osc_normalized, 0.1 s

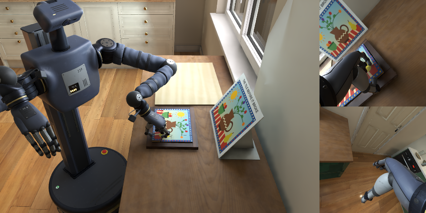R 420 -321 313, 0 0 -100, 100 0 0, 96, tips 15 -12 123, 21 106 124, 4 106 125, -13 107 122, -28 104 102. L 484 135 27, 0 -2 -100, -89 -46 1, 26, tips 16 -18 107, 16 -74 108, 7 -45 62, -10 -42 56, -22 -41 51. Base. Camera 1071 -532 891, -51 60 -61, 77 64 -1

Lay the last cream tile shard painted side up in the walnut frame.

[0.000, 0.000, 0.000, 0.000, 0.000, 0.000, -1.00, 0.000, 0.000, 0.000, 0.000, 0.000, 0.000, 0.000, 0.000, 0.000, 0.000, 0.000, 0.000, 0.000, 0.000, 0.000, -0.002, 0.002, -0.012, 0.000, 0.000, 0.000, 0.78, 0.000, 0.000, 0.000, 0.000, 0.000, 0.000, 0.000, 0.000, 0.000, 0.000, 0.000, 0.000, 0.000, 0.000, 0.000, 0.000, 0.000, 0.000]
